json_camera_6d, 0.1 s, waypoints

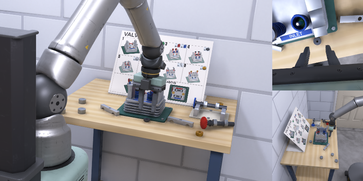R 41 61 1462, -8 95 30, 90 20 -39, 40. Camera 545, 8 -95 -29
{"arm": {"position": [0.041, 0.061, 1.462], "rotation": [0.431, -0.237, 0.871, 0.899, 0.195, -0.392], "gripper": 0.040}}

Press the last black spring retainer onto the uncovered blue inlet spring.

{"arm": {"position": [0.039, 0.090, 1.471], "rotation": [0.441, -0.235, 0.866, 0.894, 0.197, -0.401], "gripper": 0.040}}
